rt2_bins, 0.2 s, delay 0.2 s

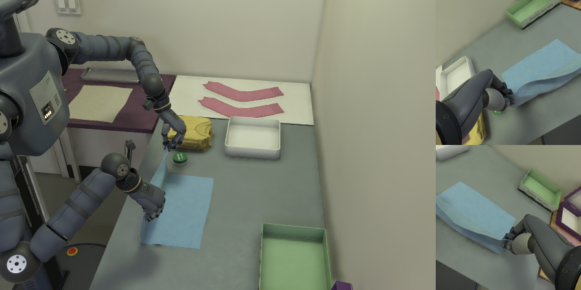R 423 -130 136, -24 18 -95, 97 8 -23, 0, tips 15 40 125, 21 50 126, 4 49 126, -13 47 122, -27 49 110. L 424 159 146, -24 -18 -95, -97 8 23, 0, tips 14 -37 125, 21 -48 125, 4 -47 126, -13 -47 122, -27 -49 109. Base. Camera 718 -981 1042, -9 79 -60, 99 12 1

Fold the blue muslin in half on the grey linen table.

0 140 128 124 127 138 127 255 128 128 128 128 128 128 128 128 128 128 128 128 128 128 128 141 128 125 129 136 129 254 128 128 128 128 128 128 128 128 128 128 128 128 128 128 128 128 128 128
